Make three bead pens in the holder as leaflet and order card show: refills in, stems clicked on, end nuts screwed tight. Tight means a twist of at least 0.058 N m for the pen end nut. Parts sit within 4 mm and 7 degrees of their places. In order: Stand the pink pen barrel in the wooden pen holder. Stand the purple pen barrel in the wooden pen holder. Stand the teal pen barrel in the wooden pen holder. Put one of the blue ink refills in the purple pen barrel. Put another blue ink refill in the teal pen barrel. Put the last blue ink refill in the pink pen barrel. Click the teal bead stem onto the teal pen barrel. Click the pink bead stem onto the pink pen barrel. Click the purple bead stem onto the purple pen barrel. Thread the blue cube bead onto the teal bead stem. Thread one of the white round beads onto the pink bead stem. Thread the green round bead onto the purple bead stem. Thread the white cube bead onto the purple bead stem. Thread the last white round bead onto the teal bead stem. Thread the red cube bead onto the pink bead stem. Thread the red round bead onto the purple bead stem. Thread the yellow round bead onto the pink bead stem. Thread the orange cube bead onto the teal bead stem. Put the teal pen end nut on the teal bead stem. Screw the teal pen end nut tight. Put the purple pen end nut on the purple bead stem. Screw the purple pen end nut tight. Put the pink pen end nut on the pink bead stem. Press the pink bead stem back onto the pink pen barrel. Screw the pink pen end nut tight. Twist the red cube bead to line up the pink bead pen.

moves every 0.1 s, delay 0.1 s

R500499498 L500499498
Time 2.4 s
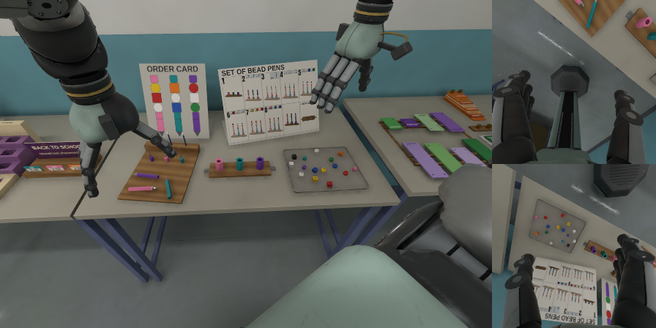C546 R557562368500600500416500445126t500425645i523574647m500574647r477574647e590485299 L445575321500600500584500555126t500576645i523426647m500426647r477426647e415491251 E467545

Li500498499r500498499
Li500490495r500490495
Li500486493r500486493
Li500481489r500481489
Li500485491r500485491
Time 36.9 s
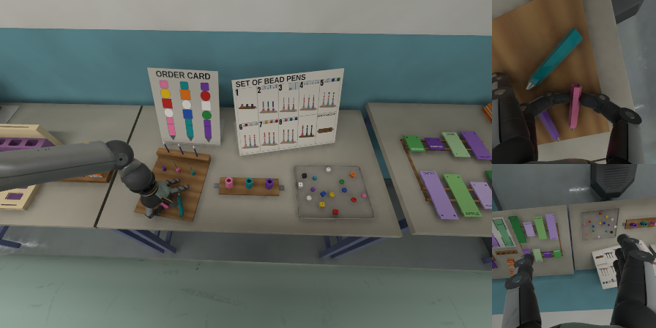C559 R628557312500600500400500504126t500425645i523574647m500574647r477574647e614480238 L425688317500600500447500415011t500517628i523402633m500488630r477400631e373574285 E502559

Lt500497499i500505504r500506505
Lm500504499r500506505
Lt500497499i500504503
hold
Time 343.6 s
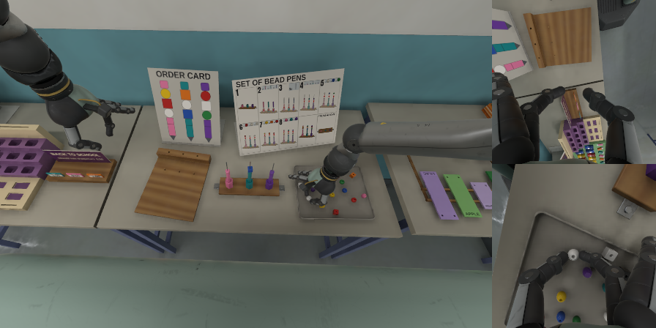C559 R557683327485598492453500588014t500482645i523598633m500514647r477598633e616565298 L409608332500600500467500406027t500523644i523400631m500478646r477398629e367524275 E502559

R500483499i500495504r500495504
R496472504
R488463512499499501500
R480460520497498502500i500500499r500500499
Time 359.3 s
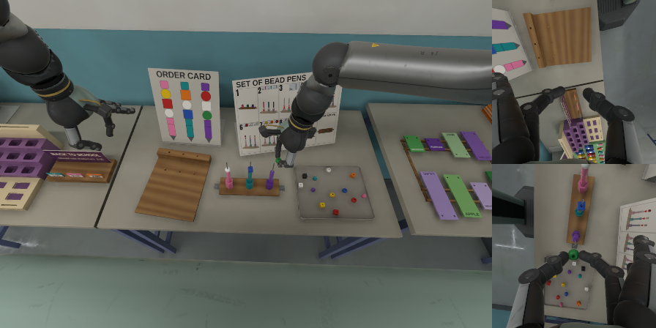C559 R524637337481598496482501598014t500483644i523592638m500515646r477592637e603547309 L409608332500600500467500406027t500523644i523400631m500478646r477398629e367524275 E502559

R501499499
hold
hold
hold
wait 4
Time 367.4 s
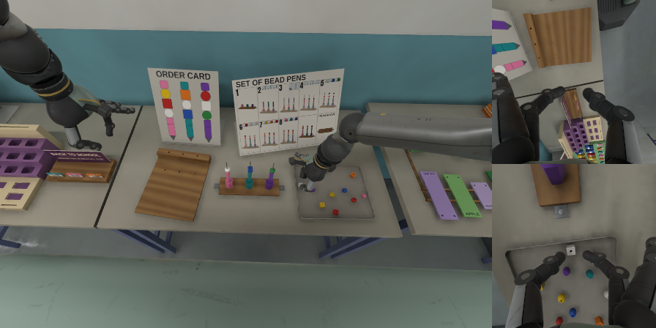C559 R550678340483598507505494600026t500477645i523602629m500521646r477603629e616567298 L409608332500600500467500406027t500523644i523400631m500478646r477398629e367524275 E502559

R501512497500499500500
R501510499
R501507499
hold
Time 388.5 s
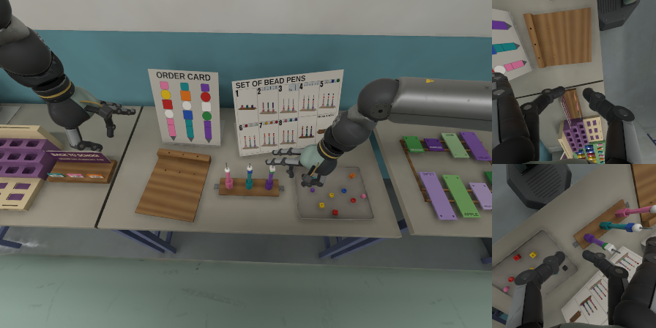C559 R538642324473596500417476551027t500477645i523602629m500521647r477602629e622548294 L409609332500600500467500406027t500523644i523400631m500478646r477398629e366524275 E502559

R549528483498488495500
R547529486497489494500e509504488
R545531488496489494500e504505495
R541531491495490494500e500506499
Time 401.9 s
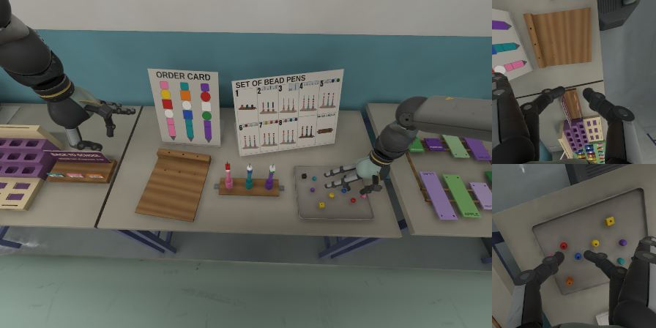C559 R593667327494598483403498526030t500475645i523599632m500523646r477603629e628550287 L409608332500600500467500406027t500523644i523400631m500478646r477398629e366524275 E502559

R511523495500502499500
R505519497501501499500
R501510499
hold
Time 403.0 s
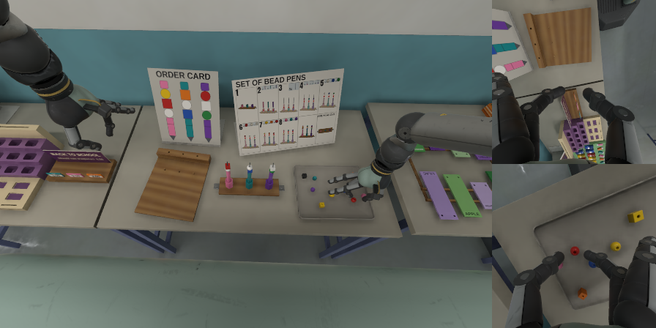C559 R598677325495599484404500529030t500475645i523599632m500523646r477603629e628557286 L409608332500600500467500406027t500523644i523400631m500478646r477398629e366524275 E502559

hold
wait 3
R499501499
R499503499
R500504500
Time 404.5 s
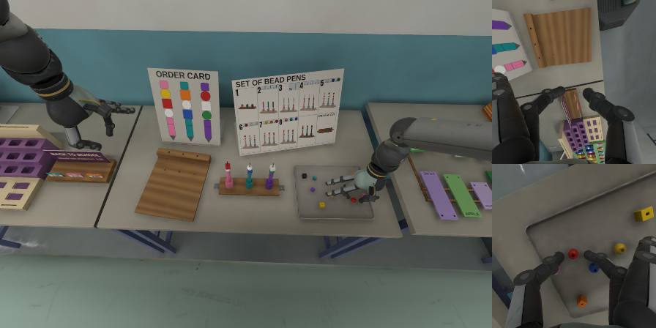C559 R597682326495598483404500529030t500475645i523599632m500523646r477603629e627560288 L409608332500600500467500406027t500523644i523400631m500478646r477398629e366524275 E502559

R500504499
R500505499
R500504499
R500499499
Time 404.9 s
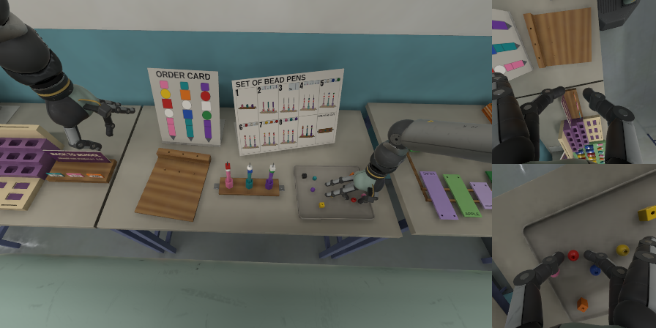C559 R597684326495598483404500529030t500476645i523599632m500523646r477603629e626561289 L409608332500600500467500406027t500523644i523400631m500478646r477398629e367524275 E502559

hold
hold
hold
hold
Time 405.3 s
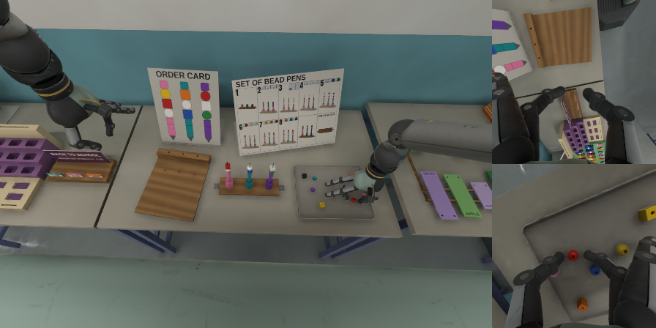C559 R597684326495598483404500529030t500475645i523599632m500523646r477603629e626561288 L409608332500600500467500406027t500523644i523400631m500478646r477398629e366524275 E502559

hold
Rt500502500m500498500
Rt500506500m500495500
Rt500509500m500492500
Rt500510500m500490500
Rt500503499i500503498m500496499r500498502
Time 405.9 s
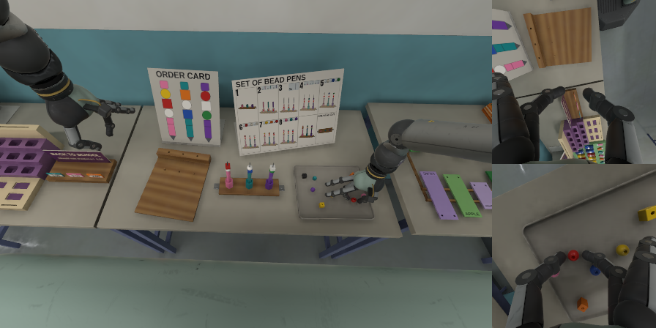C559 R597684326495598483404500529021t500480645i523599632m500519646r477603629e626561288 L409608332500600500467500406027t500523644i523400631m500478646r477398629e366524275 E502559

Rt500504498i500500499m500495498r500496504
Rt500504499i500498501m500494498r500495504
Ri500495504m500495499r500494505
R500497499r500495504
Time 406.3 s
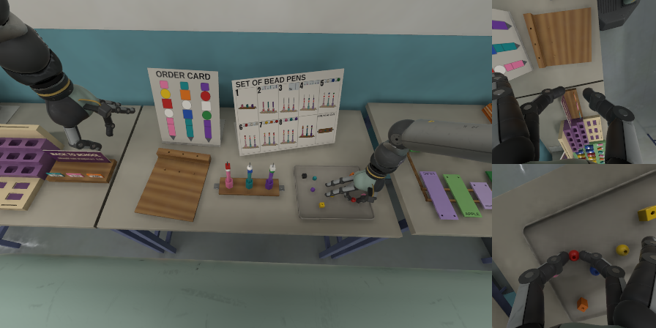C559 R597684326495598483404500529013t500484644i523599632m500515646r477600632e626561288 L409608332500600500467500406027t500523644i523400631m500478646r477398629e366524275 E502559

R500486499i500495504r500494504
R496474499500503500500i500495503m500495498r500496503
R482467499502509501500i500497502r500497502
R467464499503515502500
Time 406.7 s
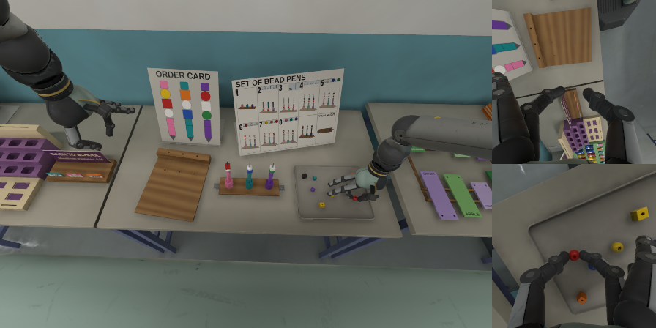C559 R597678326494599484405500531013t500484645i523593637m500515647r477593637e628559287 L409608332500600500467500406027t500523644i523400631m500478646r477398629e366524275 E502559

R456465501504518504500i500499501r500498501
R451468502504520505500e502492499
R449470504503521505500
R449471507501522505500
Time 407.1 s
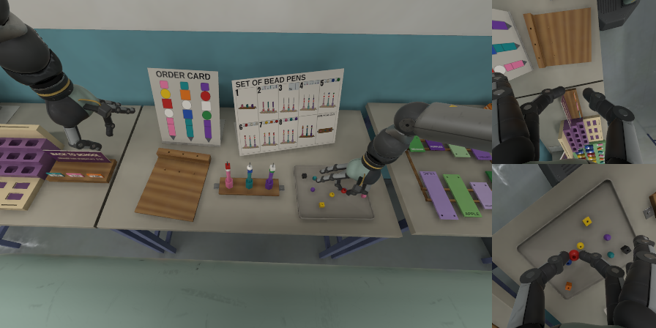C559 R579663327486599492416492554013t500484645i523591638m500515646r477590638e631554283 L409607332500600500467500406027t500523644i523400631m500478646r477398629e366524275 E502559

R450472509499522504500
R449471511498522502500
R449470511497522500500e476491529
R449470512495521500500e470488534
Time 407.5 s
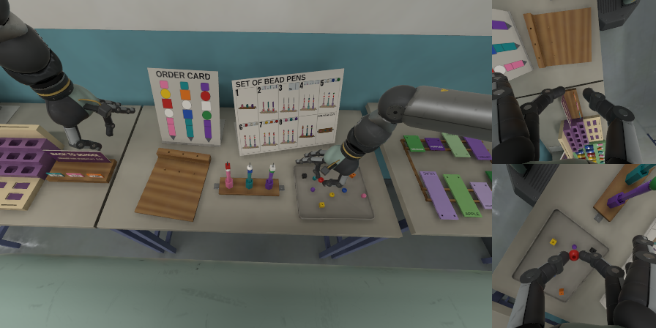C559 R557651330479598498438488578013t500484645i523591638m500515646r477590638e627553289 L409608332500600500467500406027t500523644i523400631m500478646r477398629e366524275 E502559

R451472512494520499500
R454476511495518498500
R460479510496515498500
R468485507496513499500
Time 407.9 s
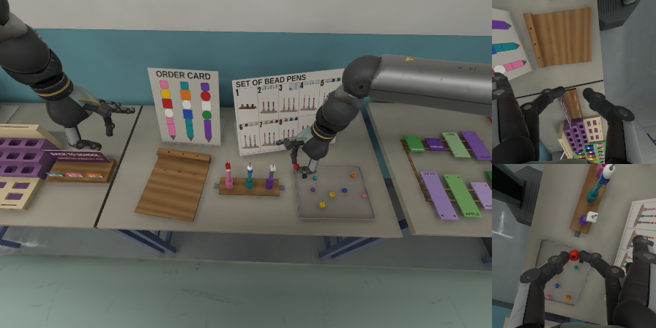C559 R538640335480598497461495592013t500484645i523591638m500515646r477590638e613548303 L409608332500600500467500406027t500523644i523400631m500478646r477398629e367524275 E502559

R478494504498510500500
R488502501499506500500
R496503500500503500500
hold
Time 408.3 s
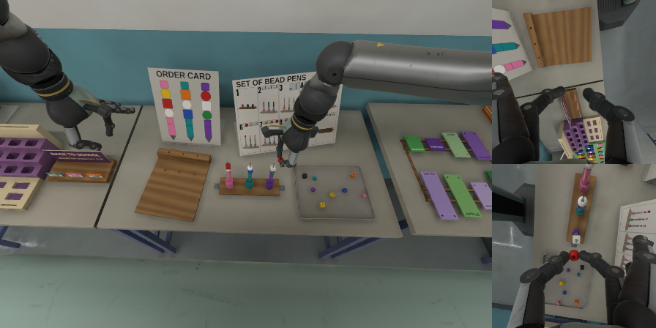C559 R525636337481598496478499598013t500484645i523591638m500515646r477590638e605548309 L409608332500600500467500406027t500523644i523400631m500478646r477398629e367524274 E502559

hold
R501499499
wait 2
R502499499
hold
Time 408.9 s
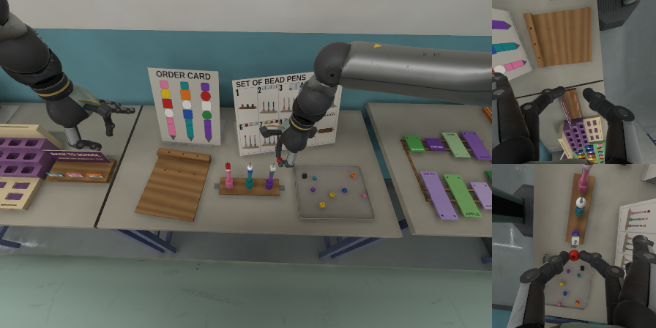C559 R524636338481598497480499598013t500484645i523591638m500515646r477590638e604548309 L409608332500600500467500406027t500523644i523400631m500478646r477398629e367524274 E502559

hold
hold
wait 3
R495501499
R490502499
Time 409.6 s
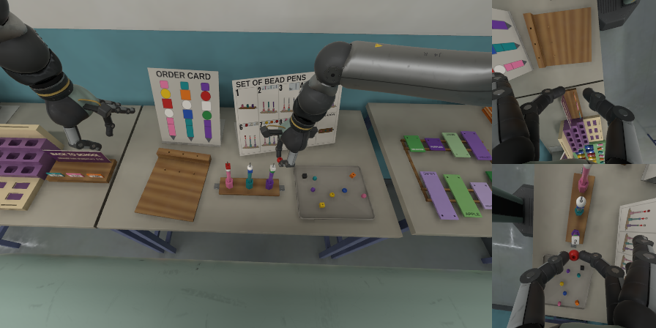C559 R525636338481598497480499598013t500484645i523591638m500515646r477590638e604548309 L409608332500600500467500406027t500523644i523400631m500478646r477398629e367524274 E502559

R490502499
R493502499
R497503499
R501504498
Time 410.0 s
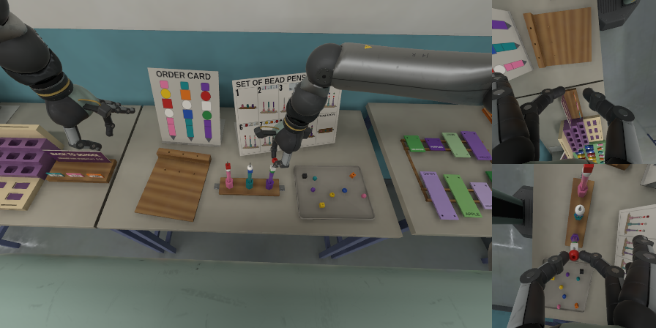C559 R521637338481598497479499598013t500484645i523591638m500515646r477590638e601549311 L409608332500600500467500406027t500523644i523400631m500478646r477398629e367524274 E502559

R502506498
R502509499
R501509500500500500500e496502503
R500509500
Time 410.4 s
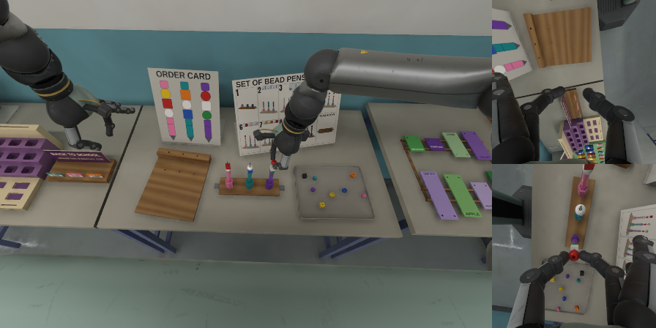C559 R521640338481598497480499598013t500484645i523591638m500515646r477590638e601551311 L409608332500600500467500406027t500523644i523400631m500478646r477398629e367524275 E502559

R500507500
R500505500
hold
hold
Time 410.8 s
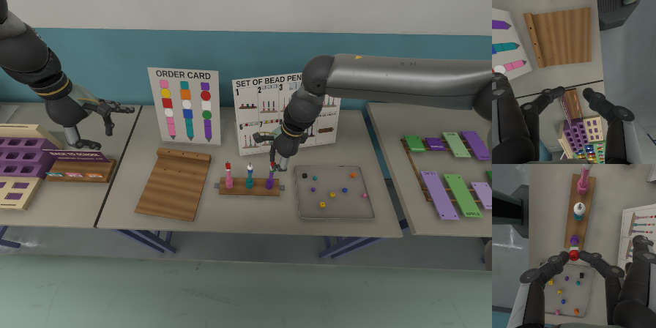C559 R520643338481598496480500598013t500484645i523591638m500515646r477590638e600552311 L409607332500600500467500406027t500523644i523400631m500478646r477398629e367524274 E502559

hold
Rt500502499m500498499
Rt500501500m500499500
Rt500499500m500501500
hold
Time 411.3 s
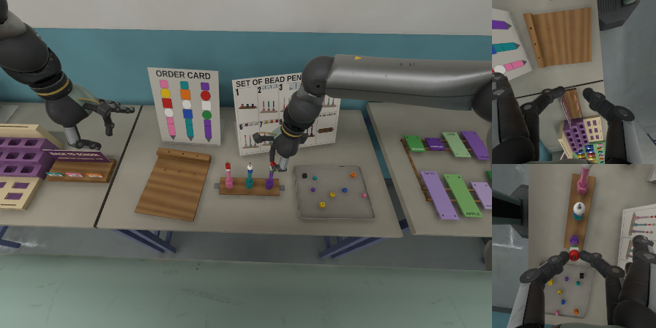C559 R520643338481598496480500598014t500484645i523591638m500515646r477590638e600552311 L409607332500600500467500406027t500523644i523400631m500478646r477398629e367524274 E502559

Rt500498500m500501500
Rt500498500m500501500
Rt500495500i500501499m500505500r500501500
Rt500493500i500506496m500506500r500506496
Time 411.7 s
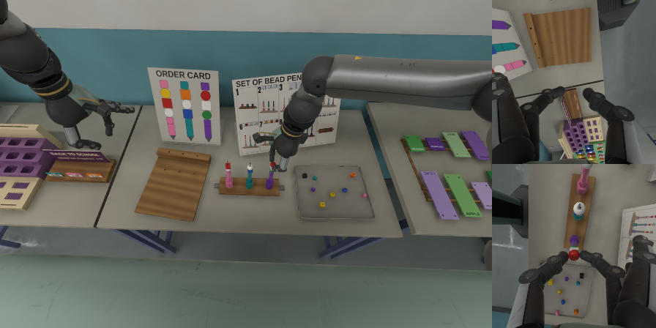C559 R520643338481598496480500598017t500482645i523591638m500517647r477590638e600552311 L409607332500600500467500406027t500523644i523400631m500478646r477398629e367524274 E502559

Ri500509494r500509494
Ri500508494r500508493
Ri500505496r500506495
Ri500504496r500504497
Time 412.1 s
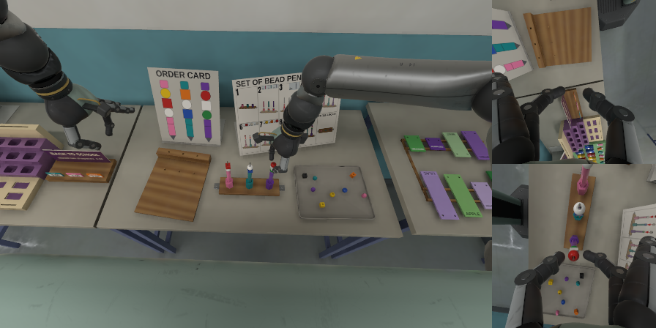C559 R520643338481598496480500598029t500476645i523599633m500522647r477598633e600552311 L409607332500600500467500406027t500523644i523400631m500478646r477398629e367524274 E502559

R501496499r500503498
R501490499i500503497
R505485499i500502498
R513484499500501500500
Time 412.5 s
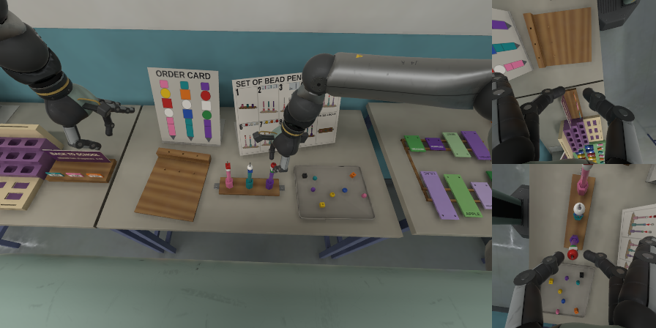C559 R520642338481598496480500598030t500475645i523599632m500523647r477603629e600551311 L409607332500600500467500406027t500523644i523400631m500478646r477398629e367524274 E502559

R526493498
R541509497499502501500
R549522496i500503498e532509477
R552528494500503500500e530509477
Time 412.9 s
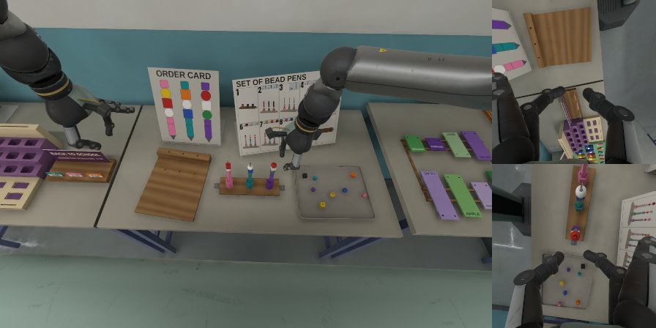C559 R531640338480598496481500598030t500475645i523598633m500523647r477602630e609550306 L409607332500600500467500406027t500523644i523400631m500478646r477398629e367524274 E502559

R551529493501504500500i500504496e528511476
R548530492500505500500e526513474
R548530490500507499500e523511475
R547530489501507498500e521510475
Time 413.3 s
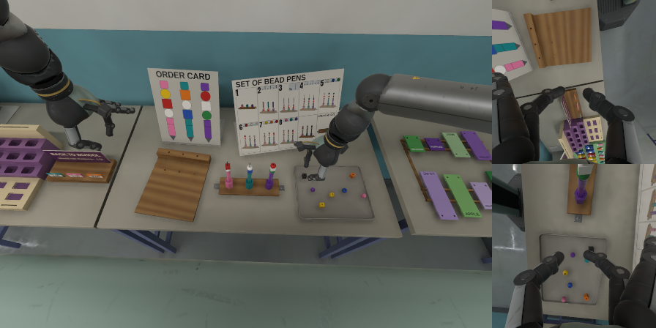C559 R552653336480598497487500599030t500475645i523602630m500523647r477602630e621555295 L409608332500600500467500406027t500523644i523400631m500478646r477398629e366524275 E502559

R544529489501507498500e517510478
R538526491500507499500e512508483
R532523492500506499500
R525522493500504499500
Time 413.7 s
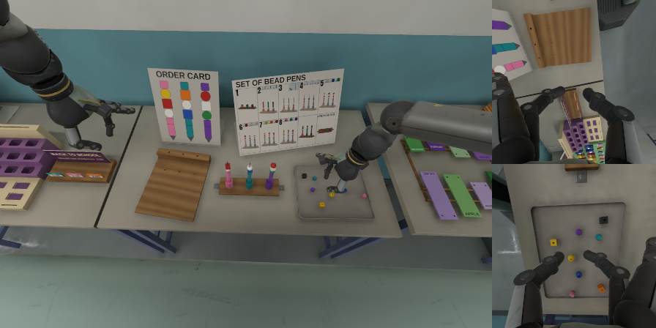C559 R571666333481598499498500600030t500475645i523603629m500523647r477602630e629559285 L409608332500600500467500406027t500523644i523400631m500478646r477398629e366524275 E502559

R517520495501503499500
R509519497
R503513498
hold
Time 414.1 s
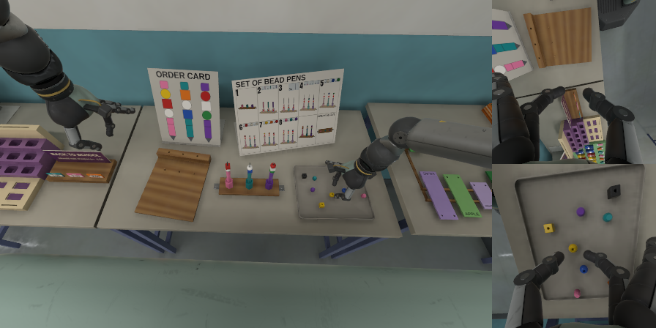C559 R579675331482598500503500600030t500475645i523603629m500523647r477602630e631563281 L409608332500600500467500406027t500523644i523400631m500478646r477398629e366524275 E502559

R500500499
hold
R500499499
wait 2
R499499499
hold
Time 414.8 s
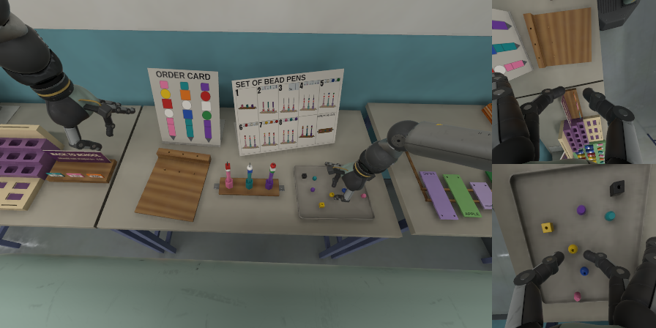C559 R579677331482598501503500600030t500475645i523603629m500523647r477602630e631563281 L409608332500600500467500406027t500523644i523400631m500478646r477398629e366524275 E502559

hold
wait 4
R500500499
R500503499
R500505499
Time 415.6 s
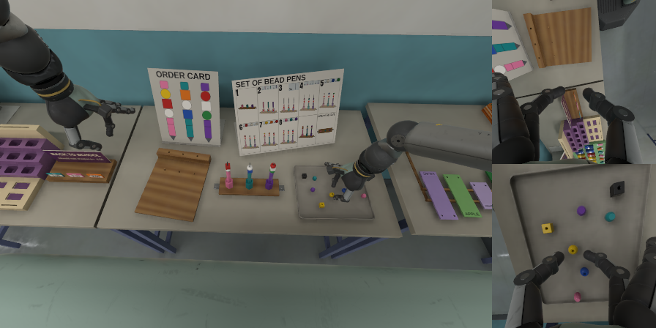C559 R579677331482598501503500600030t500475645i523603629m500523647r477602630e631563282 L409608332500600500467500406027t500523644i523400631m500478646r477398629e366524275 E502559

R500505499
R499505499
R499505499
R500505499
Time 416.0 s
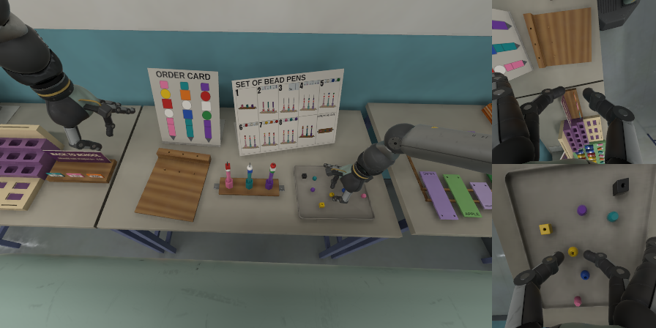C559 R578680331482598501503500600030t500475645i523603629m500523647r477602630e630565282 L409608332500600500467500406027t500523644i523400631m500478646r477398629e366524275 E502559

R501504499
R500505499
R500505499
R500505499
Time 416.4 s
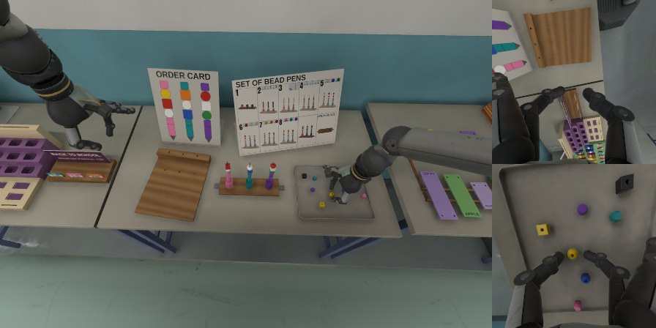C559 R579682331482598501503500600030t500475645i523603629m500523647r477602630e629566283 L409608332500600500467500406027t500523644i523400631m500478646r477398629e366524275 E502559

R500504499
R500504499
R500499499
Rm500501500
